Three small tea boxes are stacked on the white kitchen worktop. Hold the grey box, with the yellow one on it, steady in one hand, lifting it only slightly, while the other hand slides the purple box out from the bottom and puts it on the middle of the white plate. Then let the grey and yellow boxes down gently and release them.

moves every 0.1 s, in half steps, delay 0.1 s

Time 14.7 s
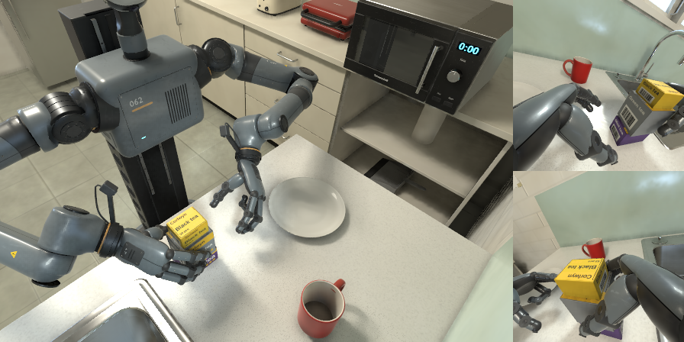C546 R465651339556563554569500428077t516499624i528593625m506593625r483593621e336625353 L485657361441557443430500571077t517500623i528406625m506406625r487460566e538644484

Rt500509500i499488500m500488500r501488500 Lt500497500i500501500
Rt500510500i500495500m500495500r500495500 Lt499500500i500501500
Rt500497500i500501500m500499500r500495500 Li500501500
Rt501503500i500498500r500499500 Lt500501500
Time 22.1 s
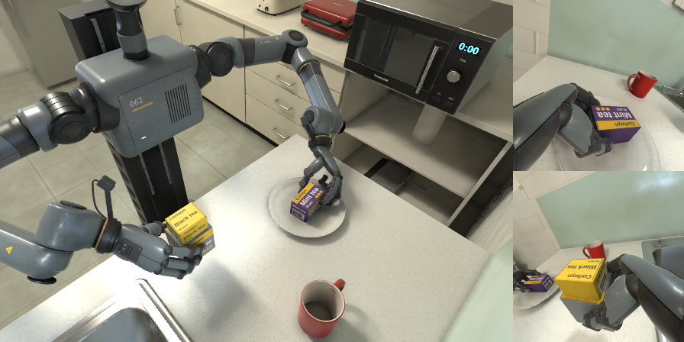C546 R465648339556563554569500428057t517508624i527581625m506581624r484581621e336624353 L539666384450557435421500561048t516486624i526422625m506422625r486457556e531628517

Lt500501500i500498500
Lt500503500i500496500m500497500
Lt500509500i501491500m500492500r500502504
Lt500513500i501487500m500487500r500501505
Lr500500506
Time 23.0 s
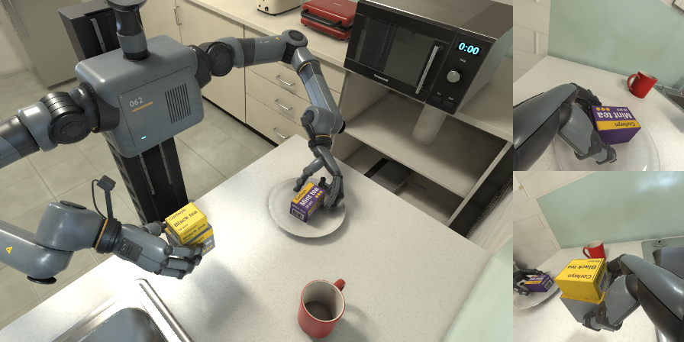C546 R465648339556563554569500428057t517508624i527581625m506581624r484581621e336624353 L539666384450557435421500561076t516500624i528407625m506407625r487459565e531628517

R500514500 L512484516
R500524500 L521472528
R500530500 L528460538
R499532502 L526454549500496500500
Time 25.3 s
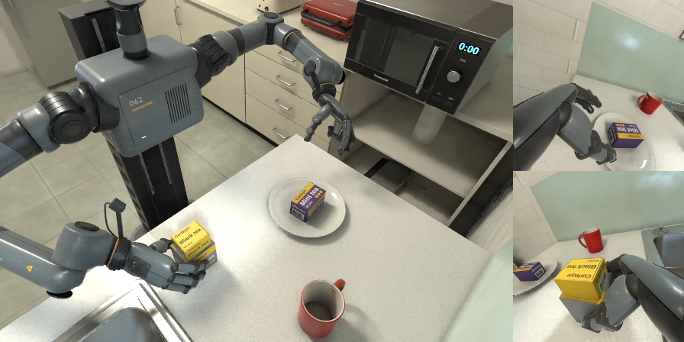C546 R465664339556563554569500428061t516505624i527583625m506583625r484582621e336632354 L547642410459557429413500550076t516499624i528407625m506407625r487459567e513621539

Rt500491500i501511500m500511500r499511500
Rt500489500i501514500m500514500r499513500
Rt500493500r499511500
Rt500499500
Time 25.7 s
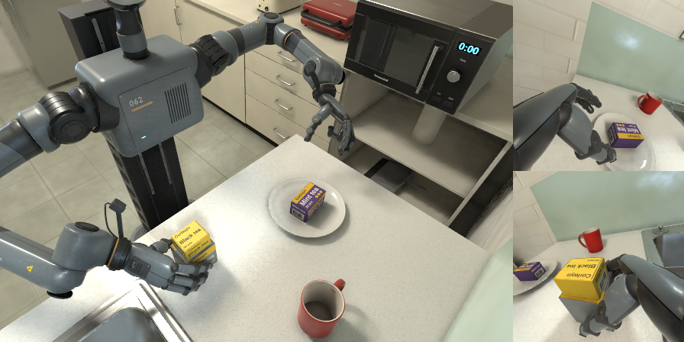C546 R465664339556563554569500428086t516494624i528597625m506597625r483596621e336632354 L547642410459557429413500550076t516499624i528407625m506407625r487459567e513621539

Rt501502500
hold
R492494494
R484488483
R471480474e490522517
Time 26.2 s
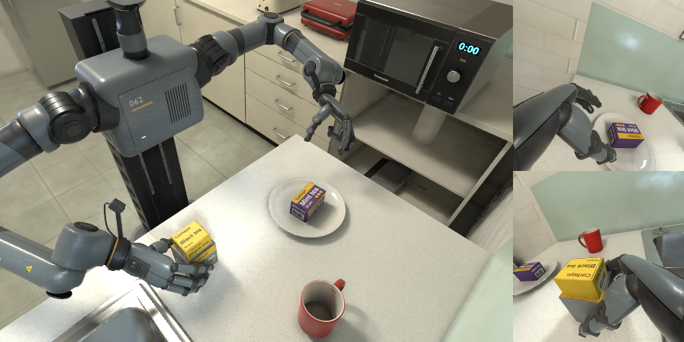C546 R464663338556563554569500428085t517496624i528598625m506598625r483598621e335632355 L547642410459557429413500550076t516499624i528407625m506407625r487459567e513621539

R461472466e485524522
R449462467500506500500e473506531
R441450477500512500500
R436444489500514500500
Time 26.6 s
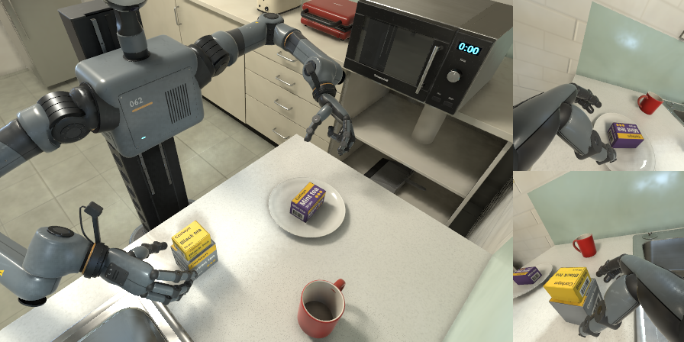C546 R455656331558563552567500426086t517496624i528598625m506598625r483598621e329635362 L547642409459557429413500550076t516499624i528407625m506407625r487459567e513622539

R437444497500514500500
R449454500500512500500
R467468500
R484482500502502500500
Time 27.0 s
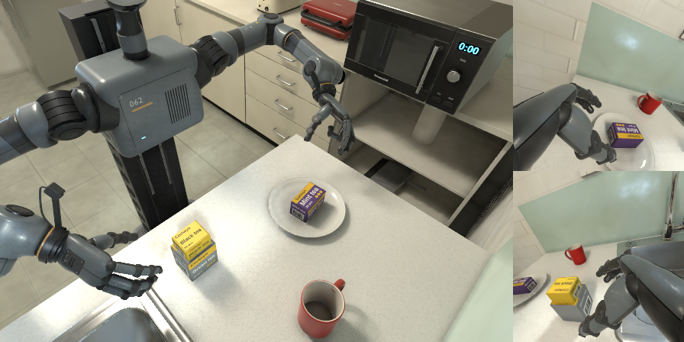C546 R442645330563563545559499419086t517496624i528598625m506598625r483598621e323635371 L547642410459557429413500550076t516499624i528407625m506407625r487459567e513622538

hold
hold
R500500500
hold
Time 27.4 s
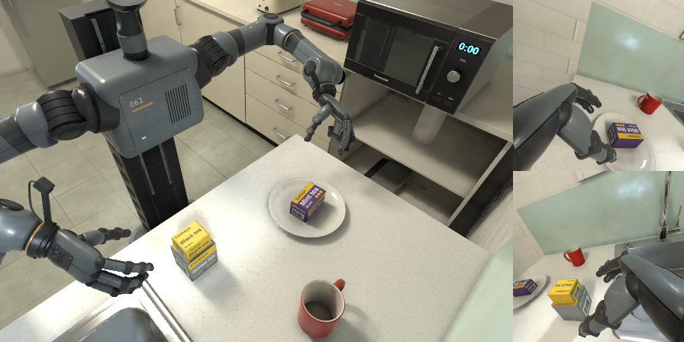C546 R441644330563563546559500419086t517496624i528598625m506598625r483598621e323635372 L547642410459557429413500550076t516499624i528407625m506407625r487459567e513622539

hold
hold
hold
hold
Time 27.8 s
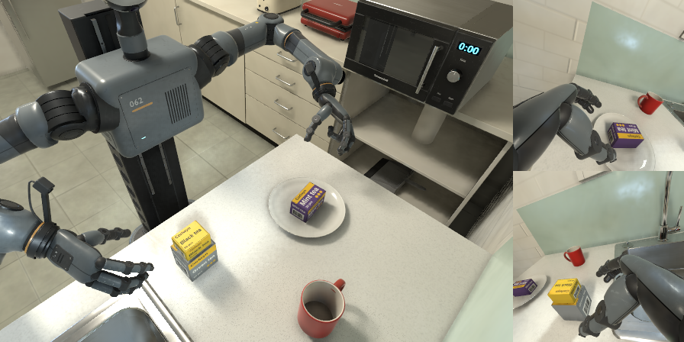C546 R441644330563563546559500419086t517496624i528598625m506598625r483598621e323635372 L547642410459557429413500550076t516499624i528407625m506407625r487459567e513622539

hold
hold
hold
hold
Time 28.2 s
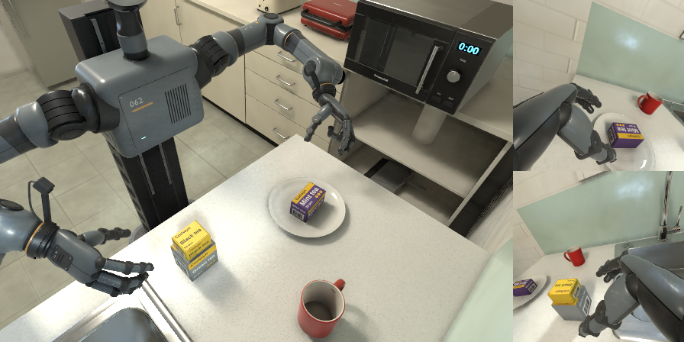C546 R441644330563563546559500419086t517496624i528598625m506598625r483598621e323635372 L547642410459557429413500550076t516499624i528407625m506407625r487459567e513622539

done
